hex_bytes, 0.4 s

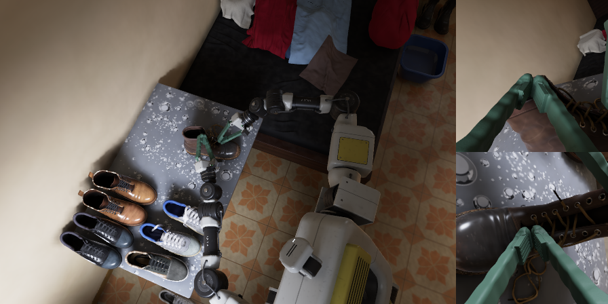R -87 1447 652, -72 62 -32, -68 -71 17, 0. L -165 1352 622, -18 -4 98, 69 71 15, 0. Camera 1540, -3 93 38, 100 4 0

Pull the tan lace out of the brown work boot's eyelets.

7D17CC7F395D7C84D6FF8800800800800800800FF1
